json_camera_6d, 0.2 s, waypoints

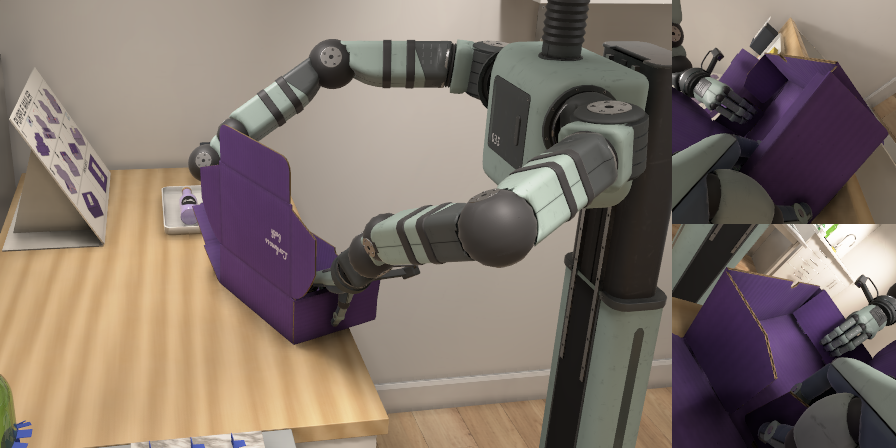R -155 72 1613, 2 94 34, 72 23 -66, 0, tips 13 32 104, 17 43 106, 4 40 105, -10 37 100. L -7 151 1437, -10 87 48, 55 45 -70, 33, tips 12 -29 105, 17 -75 105, 4 -76 105, -11 -74 102. Base. Camera 1530, 3 -92 -39
{"right": {"position": [-0.155, 0.072, 1.613], "rotation": [0.698, -0.260, 0.667, 0.716, 0.227, -0.660], "gripper": 0.000, "thumb": [0.013, 0.032, 0.104], "index": [0.017, 0.043, 0.106], "middle": [0.004, 0.040, 0.105], "ring": [-0.010, 0.037, 0.100]}, "left": {"position": [-0.007, 0.151, 1.437], "rotation": [0.829, -0.194, 0.524, 0.550, 0.450, -0.704], "gripper": 0.033, "thumb": [0.012, -0.029, 0.105], "index": [0.017, -0.075, 0.105], "middle": [0.004, -0.076, 0.105], "ring": [-0.011, -0.074, 0.102]}, "base": [0.000, 0.000, 0.000]}

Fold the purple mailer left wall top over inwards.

{"right": {"position": [-0.154, 0.077, 1.615], "rotation": [0.696, -0.266, 0.667, 0.718, 0.224, -0.659], "gripper": 0.001, "thumb": [0.009, 0.057, 0.091], "index": [0.016, 0.024, 0.097], "middle": [0.004, 0.036, 0.103], "ring": [-0.010, 0.037, 0.100]}, "left": {"position": [-0.005, 0.150, 1.434], "rotation": [0.826, -0.197, 0.528, 0.516, 0.640, -0.569], "gripper": 0.006, "thumb": [0.015, -0.052, 0.095], "index": [0.017, -0.059, 0.105], "middle": [0.004, -0.067, 0.105], "ring": [-0.011, -0.070, 0.102]}, "base": [0.000, 0.000, 0.000]}
